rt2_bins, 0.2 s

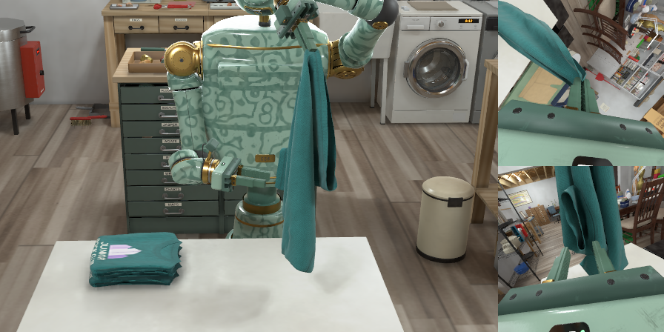R 464 -25 1079, 28 96 -6, 96 -28 -2, 40. L 517 74 1427, 72 30 -63, 48 43 76, 3. Base. Camera 2116 -125 1803, -92 4 -38, 4 100 1

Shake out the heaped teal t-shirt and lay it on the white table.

0 132 141 126 126 128 130 161 128 128 128 128 128 128 243 128 128 128
